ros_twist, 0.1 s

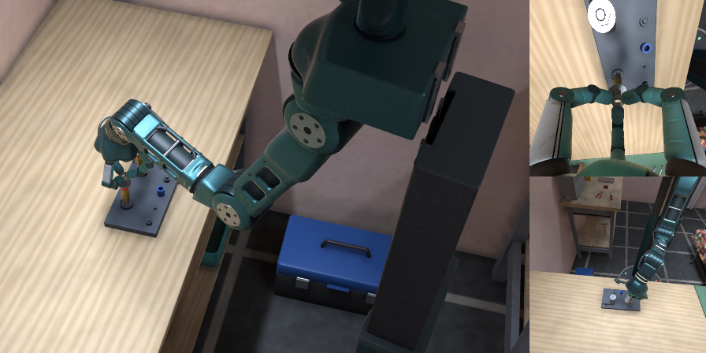R 536 -109 109, 0 0 -100, -88 48 0, 13, tips 0 -15 136, 13 7 136, -13 8 135. Base. Camera -150 828 1432, 24 -61 -75, -91 -42 5

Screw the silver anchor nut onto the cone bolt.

twist: {linear: {x: 0.003, y: 0.006, z: -0.026}, angular: {x: 0.00, y: 0.00, z: 0.00}}
gripper: {position: 0.000}
thumb: {thumb_x: 0.000, thumb_y: 0.000, thumb_z: 0.000}
index: {index_x: 0.000, index_y: 0.000, index_z: 0.000}
middle: {middle_x: 0.000, middle_y: 0.000, middle_z: 0.000}
cmd_vel: {linear: {x: 0.000, y: 0.000}, angular: {z: 0.00}}
